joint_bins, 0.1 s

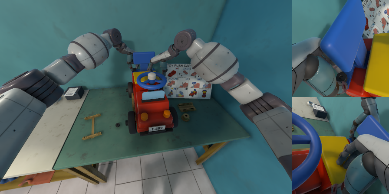R joints 89 44 -44 102 75 -80 1, 764 -167 1099, 2 2 -100, 70 72 3, 51, tips 21 22 153, 34 94 154, 9 94 154. L joints 109 17 -68 59 85 -67 -11, 942 -29 1084, -5 -5 -100, -65 76 -1, 12, tips 21 -36 153, 23 -82 154, 9 -56 88. Torso joints 450. Base. Head -9 41. Camera 212 -12 1415, 74 -11 -66, -15 -99 0

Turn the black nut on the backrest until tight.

128 128 128 128 128 128 128 110 128 128 128 128 128 128 128 128 128 128 128 128 128 128 128 128 0 128 128 128 128 128 128 128 128 128 128 128 128 128 128 128
